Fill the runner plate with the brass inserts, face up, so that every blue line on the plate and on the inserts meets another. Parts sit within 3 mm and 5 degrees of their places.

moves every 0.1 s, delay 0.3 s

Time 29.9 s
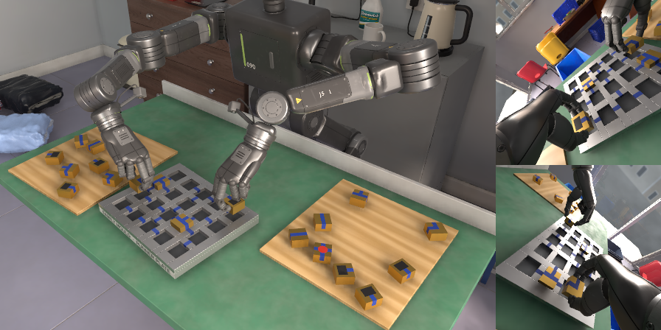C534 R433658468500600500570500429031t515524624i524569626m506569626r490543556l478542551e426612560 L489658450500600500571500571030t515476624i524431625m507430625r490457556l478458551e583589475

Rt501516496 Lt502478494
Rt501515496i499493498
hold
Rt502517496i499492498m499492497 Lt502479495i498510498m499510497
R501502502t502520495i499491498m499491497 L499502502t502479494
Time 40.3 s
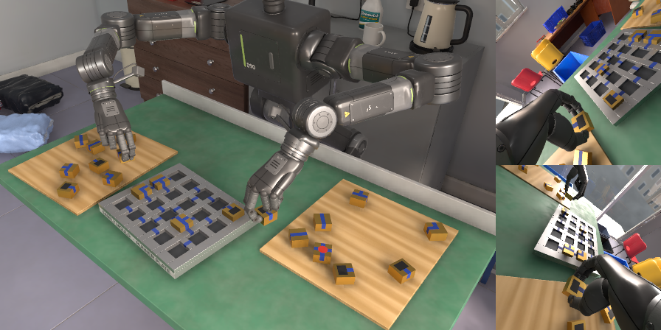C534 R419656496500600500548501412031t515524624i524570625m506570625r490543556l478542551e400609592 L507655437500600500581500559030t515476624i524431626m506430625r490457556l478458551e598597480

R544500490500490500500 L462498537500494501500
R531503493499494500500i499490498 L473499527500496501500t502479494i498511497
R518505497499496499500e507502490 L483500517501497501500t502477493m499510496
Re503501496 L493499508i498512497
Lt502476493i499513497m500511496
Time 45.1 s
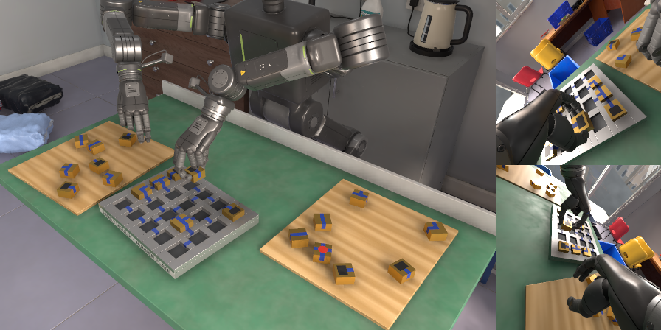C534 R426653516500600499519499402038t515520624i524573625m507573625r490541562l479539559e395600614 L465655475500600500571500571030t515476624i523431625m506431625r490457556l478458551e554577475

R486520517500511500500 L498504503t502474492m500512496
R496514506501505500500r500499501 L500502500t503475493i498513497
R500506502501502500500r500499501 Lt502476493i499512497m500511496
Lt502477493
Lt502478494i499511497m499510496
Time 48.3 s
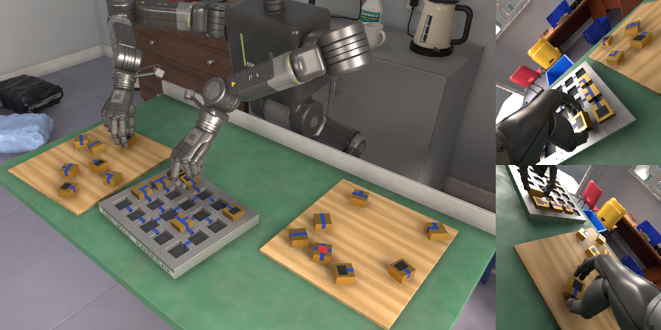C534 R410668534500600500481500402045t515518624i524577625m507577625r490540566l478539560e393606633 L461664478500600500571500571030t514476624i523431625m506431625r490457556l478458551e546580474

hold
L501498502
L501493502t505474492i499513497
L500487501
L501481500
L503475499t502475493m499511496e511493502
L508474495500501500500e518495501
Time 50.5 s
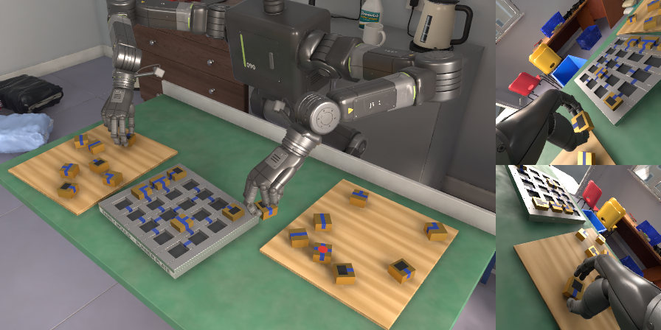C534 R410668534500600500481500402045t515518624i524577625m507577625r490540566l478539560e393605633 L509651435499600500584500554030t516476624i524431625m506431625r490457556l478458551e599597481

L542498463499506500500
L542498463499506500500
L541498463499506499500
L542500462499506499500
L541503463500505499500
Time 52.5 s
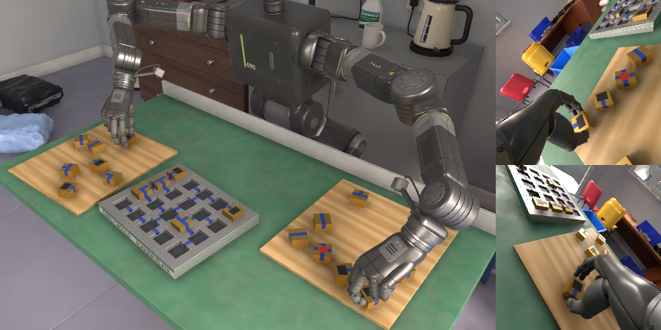C534 R410668534500600500481500402045t515518624i524577625m507577625r490540566l478539560e394605633 L555667393500600500594500534030t516476624i524431625m506431625r490457556l478458551e587606473

hold
hold
L499496503
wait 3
L500499502t501481495i499509498m500508497
Lt500494499i500503499m500503499
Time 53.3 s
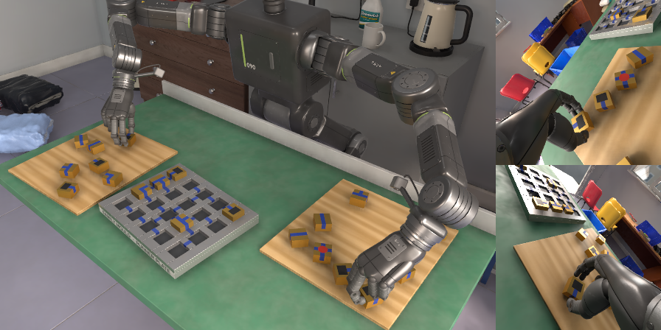C534 R410668534500600500481500402045t515518624i524577625m507577625r490540566l478539560e393605633 L554667393500600500594500534030t515476624i524431625m506431625r490457556l478458551e588606474

Lt500501500i500499500m500499500
Lt500501500i500499500m500499500
Lt500501500i500498500m500498500
Lt500502500i500498500m500498500
Lt500505500i500494500m500495500r500501501l500501501
Lt500507500i500493500m500494500r500501502l500500503
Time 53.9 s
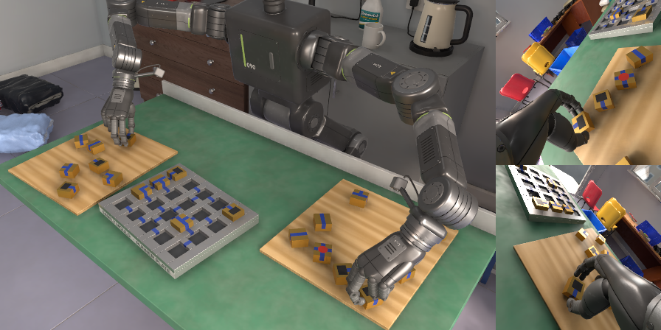C534 R410668534500600500481500402045t515518624i524577625m507577625r490540566l478539560e393605633 L555667393500600500594500534034t515479624i524429626m506429625r490457556l478458551e588606474

Lt500505500m500495500r500502506l501502505
Lm500497500r500501504l500501503
Ll501502505
Lr500502503
Lr500502503l501501503
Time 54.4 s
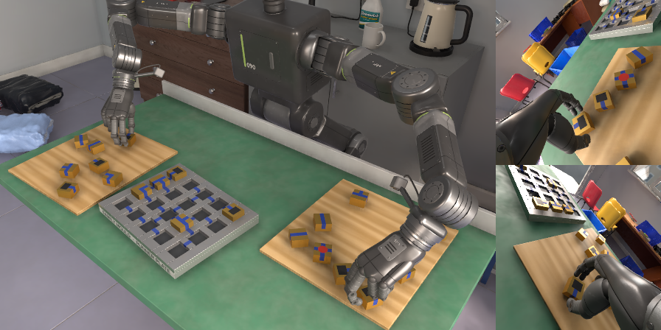C534 R410668534500600500481500402045t515518624i524577625m507577625r490540566l478539560e393605633 L554667393500600500594500534047t515485624i524422626m506423625r490458558l478459554e588606474

Lr500501503l500500502
L500499501r500500502l500500501
hold
Lr500499502
hold
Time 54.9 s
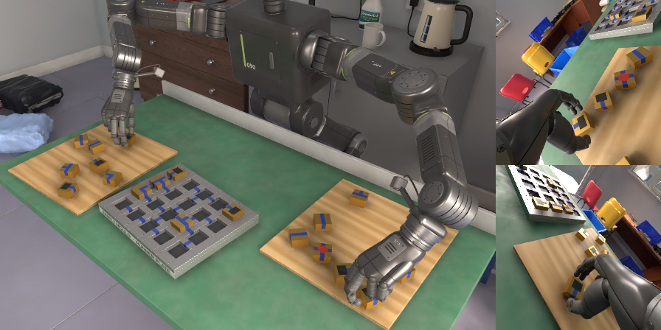C534 R410668534500600500481500402045t515518624i524577625m507577625r490540566l478539560e393605633 L555667393500600500594500534049t515485624i524421626m506422625r490461563l479461559e588606474

L500497502
L500493502
L500489502
L500487501
L500486501
L499488501
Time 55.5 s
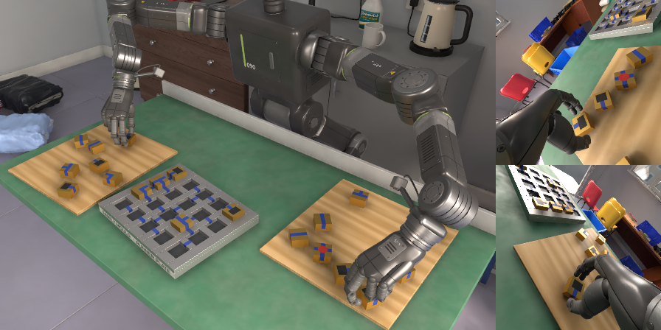C534 R410668534500600500481500402045t515518624i524577625m507577625r490540566l478539560e393605633 L555667393500600500594500534049t515485624i524421626m506422625r490460566l478461559e588606474

L499491502
hold
hold
hold
L501502501t500497500i500502500m500501500
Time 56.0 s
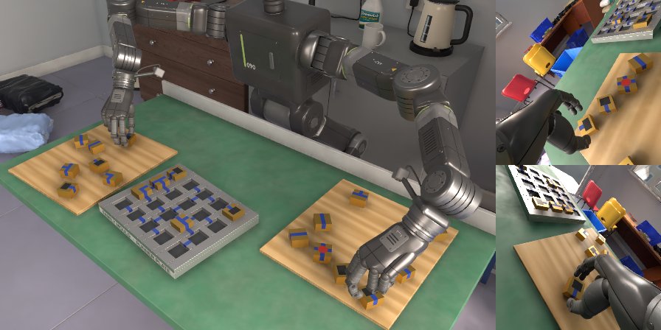C534 R410668534500600500481500402045t515518624i524577625m507577625r490540566l478539560e393605633 L554662393500600500594500534049t515485624i524421626m506422625r490460566l478461559e588604474

L501506501t501489499i499505499m500505499r500500498l500500499
L501509501t500496500i500502500m500502500r499500500l501500500
L500509501t500501500
L500508501m500498500r500500501l500500501
L500506502m500499500
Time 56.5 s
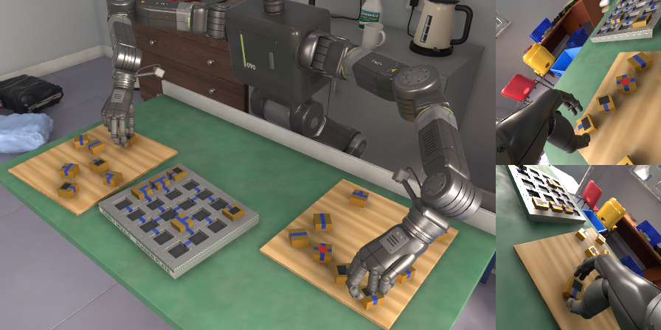C534 R410668534500600500481500402045t515518624i524577625m507577625r490540566l478539560e393605633 L555663393500600500594500534044t515482624i524423625m506423625r490460566l478461559e588604474

L500504502
L500503502
hold
L500499501
hold
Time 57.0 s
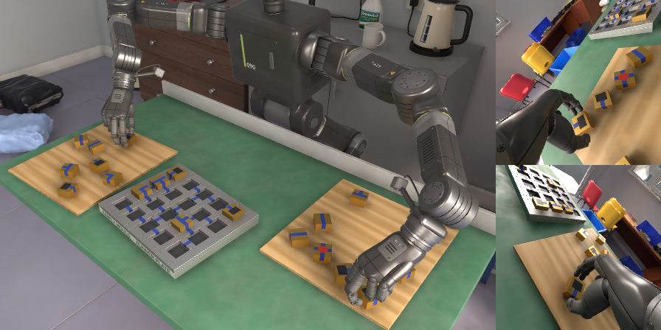C534 R410668534500600500481500402045t515518624i524577625m507577625r490540566l478539560e393605633 L555667393500600500594500534044t515483624i524424625m506423625r490460566l478461560e588606474

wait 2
Rt500505500i500495500m500495500 Lt500495500i500505500m500505500
hold
Rt500505500i500495500m500495500 Lt500495500i500505500
Rt500504500i500495500m500495500 Lt500495500i500506500m500505500
Ri500495500m500495500 Lt500496500
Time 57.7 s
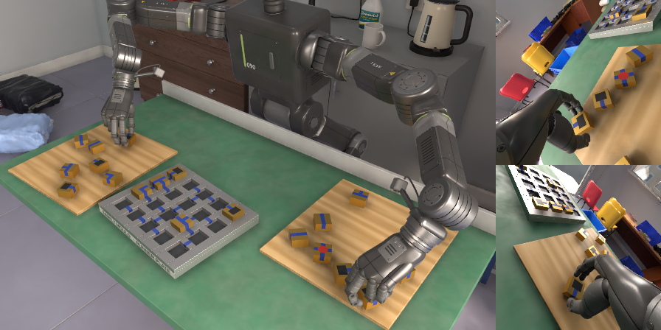C534 R410668534500600500481500402040t515519624i524574625m507575625r490540566l478539560e393605633 L555668393500600500594500534040t515481624i524426626m506426625r490460566l478461560e588606474

Rt501513497i499493498m499494498r500500499l500500499 Lt500499500i500501500m501500500
Rt503528491i498487496m499488495r500500497l501500497 Lt501485496i499507498m500506498r500500499l501500499
Rt504539484i498481494m499483492 Lt503470490i498514496m499513495r500500497l501500497
Rr500500497 Lt504463485i497519494m499517493
R500499501t504538484i498479493m499481492r500500497l501500498 Lm499517493r500500497
Rt504537485i497479494m499481493l500500498 Lt504464486i498521493m499518493r500500497l501500497
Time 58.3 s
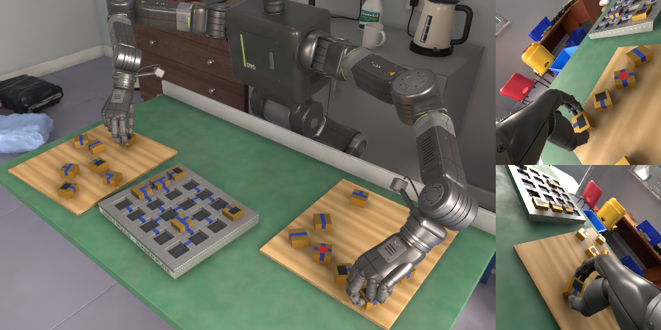C534 R410668534500600500481500402031t515524624i523570625m506570625r490540564l479539558e393605633 L555668393500600500594500534032t515477624i524430626m507430625r490460566l479461559e588606473

Rt504534487i498481495m499483494r500500497l500500498 L500499501t503466487i498521494
Rt503531489i498483495m500485494r500500497l500500498 L500498501t503469488i498519494m500516494r500500497
R499498501t503526491i499486496m500487495l500501498 L500497502t502473491i498516496m500513496r500500497l500500498
R500494501t502521494i499488497m500489497r500501497l500501498 L500492502t502477493i499513496m500511496l500500498
R500486501t502518495i499490497m499491497l500501498 L499483502t501480494i499512497m500510497r500499497
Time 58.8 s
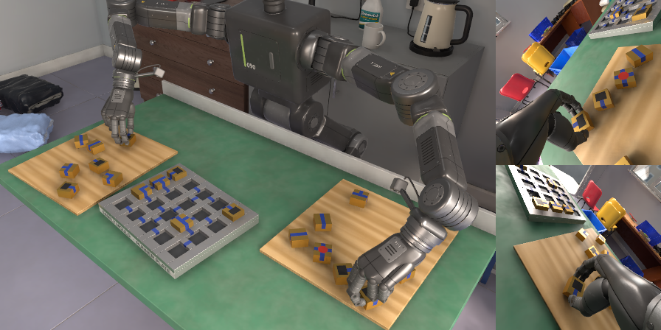C534 R410668534500600500481500402030t515525624i524569625m506570625r490540560l479539555e393605633 L555668393500600500594500534030t515475624i524431625m505431625r490460561l479461555e588606474

R504479495499497500500t502517496i499491498m499492498l500501498 L492475509500498501500t501483495i499511497m500509497l500499498
R511476484499492500500t502516496i499492498r499501499 L479472521500496501500t501484496i499510498m500508497
R519476473500487500500t502519495i499490498m500491497l500501499 L468473532500495500500t501483496m500509497r499499499
R525481463500484501500t502523493i498488497m500489496r500502499e502488456 L458479540500493500500t502478494i498512497m499511496l500499499
R528488457500482500500t503527492i498486496m500488495e504492451 L453487544500492500500t503474492i498514496m499512496r499498499e523506515
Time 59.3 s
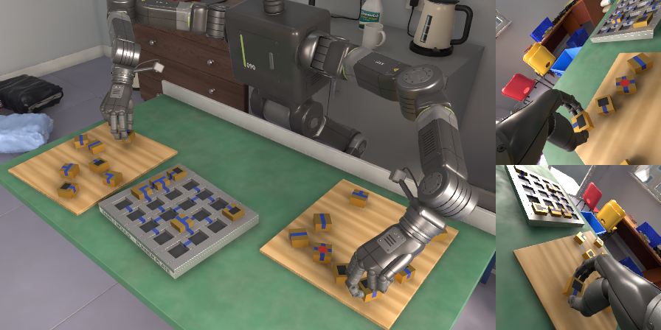C534 R411663532500600500483500401031t515524624i524569625m506570625r490541557l478541552e394604633 L553662395500600500593500536031t515476624i524431625m506430625r491459557l479460552e590604475

R531493453500480500500t503528491m499487495r500502499e506497447 L448491548500491500500t503473492l500499500
R530496454500479500500t503529491i499485496e509504446 L448494548500491500500m500513496l500499500
R530496454499478500500e512507448 L448494549500490501500
R531497454499478500500e516510446 L448496550501490501500
R531498454499478500500t503527491i498486496e520513446 L449497549501490501500t503475493m499512496
